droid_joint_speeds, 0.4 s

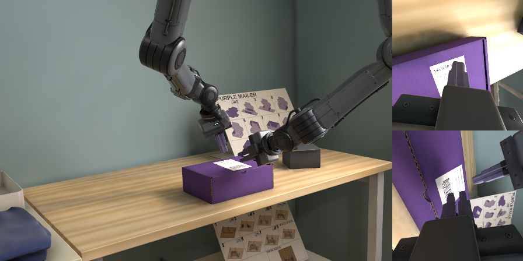R joints -14 6 -53 71 42 4 -74, 344 -23 122, 89 16 -42, 41 7 91, 9. L joints 22 11 -47 66 -41 -39 71, 458 -11 130, 17 -38 -91, -27 -91 33, 0. Torso joints 776. Base. Camera -827 675 450, 90 -41 -17, -42 -91 -4

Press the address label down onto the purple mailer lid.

[-0.25, 0.29, -0.07, 0.63, 0.11, -0.18, -0.18, 0.51, -0.20, 0.33, 0.15, 0.72, -0.37, -0.20, 0.39, 0.57, 0.000, 0.000, 0.000, 0.000]
